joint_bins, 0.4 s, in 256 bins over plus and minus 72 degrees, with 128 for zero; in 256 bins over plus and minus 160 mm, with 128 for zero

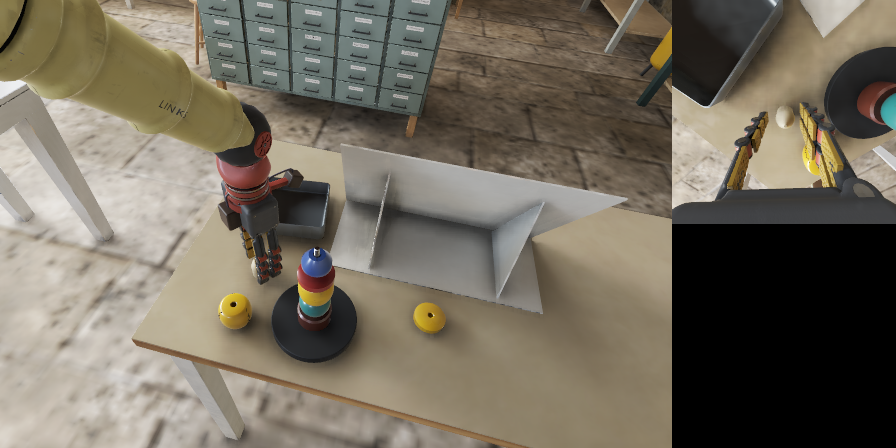R joints 29 54 8 74 0 44 -158, 661 -349 38, 0 0 -100, -78 -63 1, 52. Torso joints 257. Camera 254 -461 604, 67 -4 -74, 1 -100 6

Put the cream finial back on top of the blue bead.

128 129 128 128 128 127 128 87 128
